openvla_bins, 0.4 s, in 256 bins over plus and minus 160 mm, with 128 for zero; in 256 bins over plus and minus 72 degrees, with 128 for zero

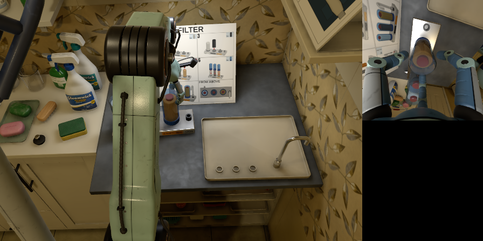R -41 -86 1046, 5 64 77, -25 75 -61, 66, tips 0 -41 146, 35 21 147, -36 20 147. Base. Camera 910, -4 -64 -77

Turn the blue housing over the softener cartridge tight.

128 128 128 128 128 128 96 128 133 128 122 124 128 133 125 128 128 128 128
